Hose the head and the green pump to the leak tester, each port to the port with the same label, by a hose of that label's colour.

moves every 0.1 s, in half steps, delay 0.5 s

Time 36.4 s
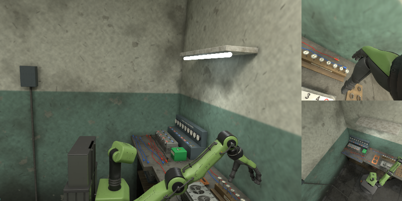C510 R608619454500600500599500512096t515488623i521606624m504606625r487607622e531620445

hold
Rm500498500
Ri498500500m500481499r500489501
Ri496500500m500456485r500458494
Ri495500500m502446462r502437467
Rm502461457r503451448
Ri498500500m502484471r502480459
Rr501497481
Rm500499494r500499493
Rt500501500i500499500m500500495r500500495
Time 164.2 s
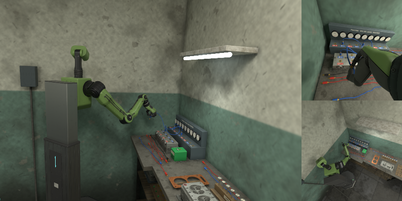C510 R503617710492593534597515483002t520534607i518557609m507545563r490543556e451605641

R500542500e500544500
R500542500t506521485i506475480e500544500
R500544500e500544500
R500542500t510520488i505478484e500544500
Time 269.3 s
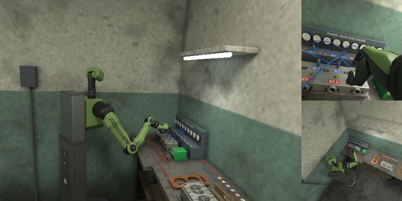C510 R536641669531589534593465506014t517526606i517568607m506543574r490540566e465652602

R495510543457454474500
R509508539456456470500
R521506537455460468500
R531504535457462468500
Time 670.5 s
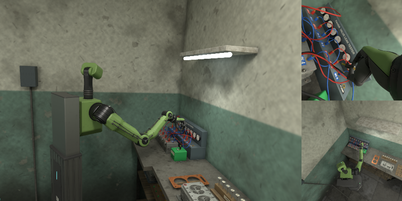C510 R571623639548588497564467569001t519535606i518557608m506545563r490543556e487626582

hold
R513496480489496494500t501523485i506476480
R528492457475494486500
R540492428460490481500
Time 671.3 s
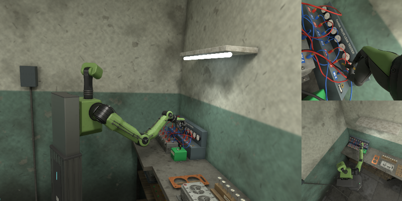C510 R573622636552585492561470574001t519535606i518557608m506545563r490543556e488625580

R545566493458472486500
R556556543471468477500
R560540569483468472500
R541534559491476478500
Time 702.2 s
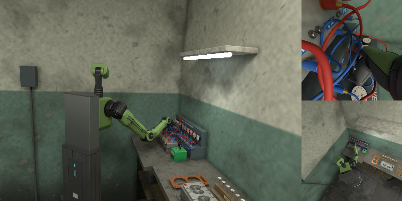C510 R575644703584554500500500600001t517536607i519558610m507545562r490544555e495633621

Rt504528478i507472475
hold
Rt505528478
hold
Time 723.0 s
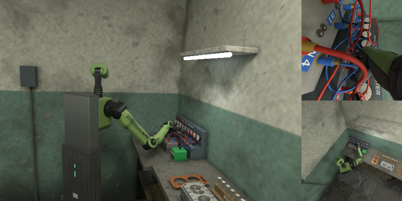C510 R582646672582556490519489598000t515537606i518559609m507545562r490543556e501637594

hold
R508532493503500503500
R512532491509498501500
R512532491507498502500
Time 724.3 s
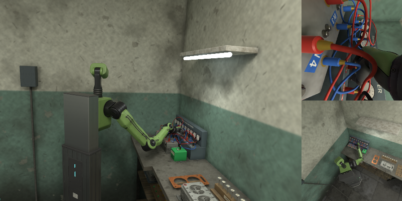C510 R582648672582556492518487597000t512538604i518560609m507545562r490543556e501638592

R506512500483504505500
R505504502478504504500
R505498502480502504500
R505496502
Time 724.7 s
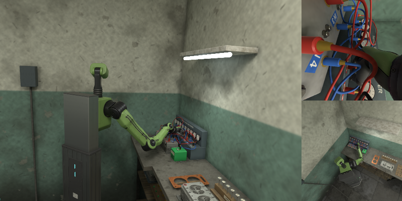C510 R582648672582556493518486597000t512538604i518560609m507545562r490543556e501638592

R503494503
R503494501498502501500
hold
hold
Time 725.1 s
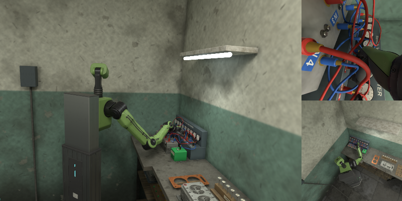C510 R582647672581557485520498598000t514538605i518560609m507545562r490543556e501637597

hold
Rt505518489i505478484m500499503r500499502
Rt503503497i501494494m500498507r500498506
Rt502491500i499507498m500499506r500498507
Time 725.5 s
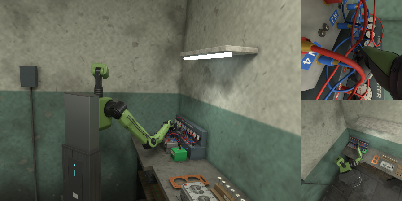C510 R582647672580557483521500598000t515537606i518560609m507545562r490543556e501637598

Rt502489501i499509499m500499508r500498507
Rt501489502i499510500m500500505r500500505
Rt500495501i499508500m500500504r500500503
Rt500499500i499506500
Rt500501500i499505501
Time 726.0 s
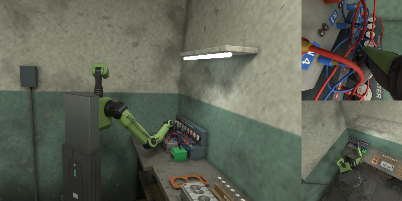C510 R582647672580557483521500598002t517534605i518560607m507543568r490541561e502636598

R495492504t500501500i499505501
R491484506m499501502
R486472508
R478462509m500501500
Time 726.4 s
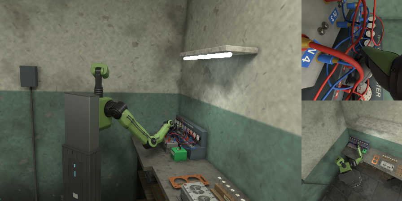C510 R582647671580557482521500598015t517525607i517567607m507543573r490540566e502636597

R466452511m500500499
R455450511502498499500t499495500i499507500
R454452508501498502500t499493500
R451452502i500503500
R432448492499498503500
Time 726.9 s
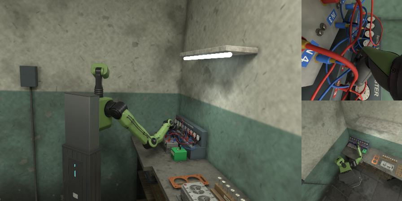C510 R581644671580557482521501598015t517526607i517569608m506544575r490540566e502636598

R408448480497496503500i500499500
R394456467495496504500
R391464457496496506500
R388476456497496508500
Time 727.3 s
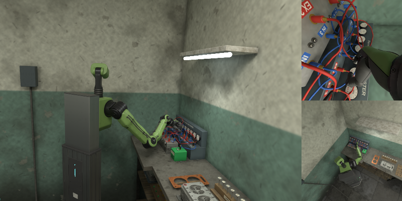C510 R572634673580558484520500598024t517520607i516576608m506544574r490540566e501636600

R385480459500494511500
R384480466503494512500
R389478471507492512500
R414482474506494510500
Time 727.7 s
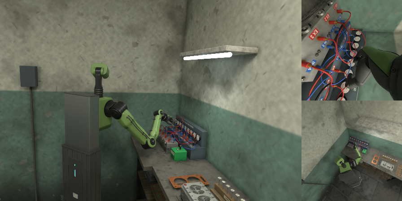C510 R554624669579559485517502598025t517519607i516575608m506544574r490540566e498639598

R444490477
R473496485501498504500
hold
hold
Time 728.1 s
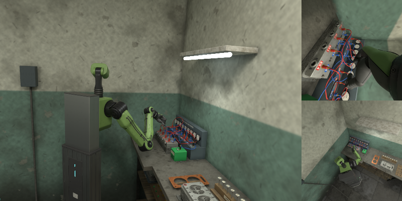C510 R531619661576564490512502599025t517519607i516575608m506544574r490540566e491644601

hold
R500498500
hold
hold
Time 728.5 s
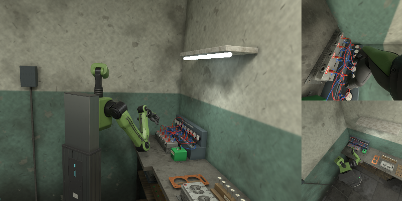C510 R520617657574567494510499600025t517519607i516575608m506544574r490540566e489645602

hold
hold
hold
hold
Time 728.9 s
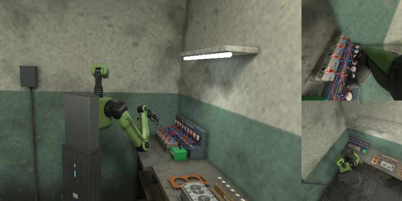C510 R520617657574567493510499600025t517519607i516575608m506544574r490540566e489645602

hold
hold
hold
hold
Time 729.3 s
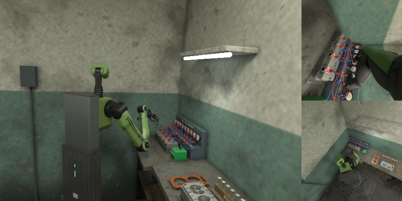C510 R520617657574567493510499600025t517519607i516575608m506544574r490540566e489645602

hold
hold
hold
hold
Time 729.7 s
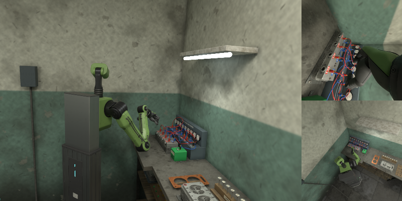C510 R520617657574567493510499600025t517519607i516575608m506544574r490540566e489645602

done
